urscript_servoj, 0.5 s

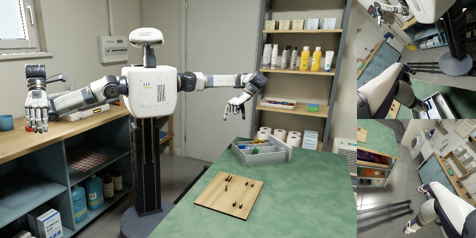R joints -21 68 62 114 81 -97 4, 377 -528 270, 0 0 -100, 100 0 0, 96, tips 15 -12 123, 21 106 124, 4 106 125, -13 107 122, -28 104 102. L joints 72 84 -62 108 127 -89 -73, 386 352 203, 0 0 -100, 17 99 0, 61, tips 15 5 125, 15 -99 125, 6 -44 74, -10 -40 66, -22 -39 59. Torso joints 711. Base. Camera 1493 -397 600, -89 35 -30, 37 93 0
servoj([-0.3663, 1.1910, 1.0889, 1.9858, 1.4070, -1.6896, 0.0745]) # right
rq_move(0) # right
set_thumb([0.015, -0.012, 0.123]) # right
set_index([0.021, 0.106, 0.124]) # right
set_middle([0.004, 0.106, 0.125]) # right
set_ring([-0.013, 0.107, 0.122]) # right
set_little([-0.028, 0.104, 0.102]) # right
servoj([1.2540, 1.4726, -1.0901, 1.8920, 2.2197, -1.5590, -1.2719]) # left
rq_move(93) # left
set_thumb([0.015, 0.005, 0.125]) # left
set_index([0.015, -0.099, 0.125]) # left
set_middle([0.006, -0.044, 0.074]) # left
set_ring([-0.010, -0.040, 0.066]) # left
set_little([-0.022, -0.039, 0.059]) # left
set_torso([0.711])
set_base([0.000, 0.000, 0.0000])

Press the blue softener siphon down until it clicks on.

halt
